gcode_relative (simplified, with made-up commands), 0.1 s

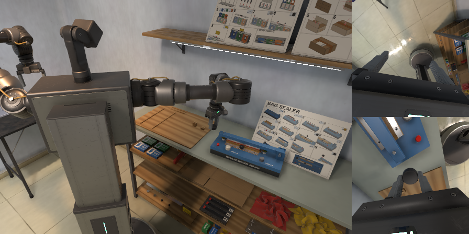R 220 -623 135, 0 1 -100, -51 86 1, 39. L 533 380 358, 0 0 -100, 0 -100 0, 110. Base. Camera -823 -201 864, 84 -16 -52, -19 -98 -1

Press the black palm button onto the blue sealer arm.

T1 G91 G1 X-12.7 Y-15.6 Z1.8 A-0.2 B-0.4 C3.7 S29.7
